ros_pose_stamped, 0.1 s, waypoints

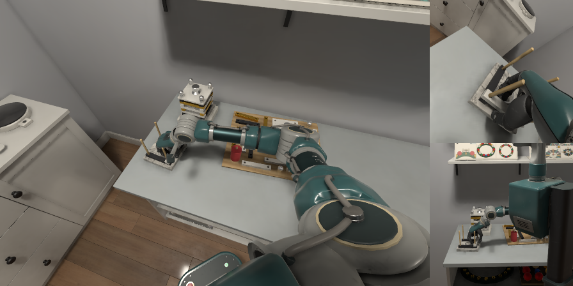R 555 -50 49, 4 -7 -100, 70 71 -3, 28, tips 15 25 124, 23 69 126, 6 68 125, -10 40 66, -21 39 60. Base. Head -26 54. Camera 120 -36 673, 53 -26 -81, -44 -90 0
pose: {position: {x: 0.5555, y: -0.0502, z: 0.0493}, orientation: {x: 0.380, y: 0.924, z: -0.026, w: 0.030}}
gripper: {position: 0.0284}
thumb: {thumb_x: 0.0147, thumb_y: 0.0252, thumb_z: 0.1244}
index: {index_x: 0.0232, index_y: 0.0689, index_z: 0.1258}
middle: {middle_x: 0.0059, middle_y: 0.0683, middle_z: 0.1253}
ring: {ring_x: -0.0097, ring_y: 0.0399, ring_z: 0.0659}
little: {little_x: -0.0212, little_y: 0.0388, little_z: 0.0600}
base: {forward: 0.0000, left: 0.0000, turn_left: 0.000}
head: {pan: -0.459, tilt: 0.936}

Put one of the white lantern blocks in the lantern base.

pose: {position: {x: 0.5555, y: -0.0502, z: 0.0642}, orientation: {x: 0.379, y: 0.924, z: -0.025, w: 0.032}}
thumb: {thumb_x: 0.0149, thumb_y: 0.0253, thumb_z: 0.1244}
index: {index_x: 0.0233, index_y: 0.0685, index_z: 0.1258}
middle: {middle_x: 0.0054, middle_y: 0.0681, middle_z: 0.1254}
ring: {ring_x: -0.0101, ring_y: 0.0401, ring_z: 0.0659}
little: {little_x: -0.0209, little_y: 0.0388, little_z: 0.0602}
base: {forward: 0.0003, left: 0.0001, turn_left: 0.001}
head: {pan: -0.456, tilt: 0.936}
